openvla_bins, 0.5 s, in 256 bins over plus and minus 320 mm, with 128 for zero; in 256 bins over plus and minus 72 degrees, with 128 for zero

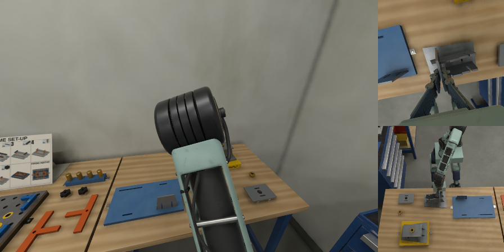R 83 294 677, 1 91 42, 97 -11 22, 5. Base. Camera 1511, 0 -91 -41

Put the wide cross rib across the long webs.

128 137 132 128 128 128 0 128 128 128
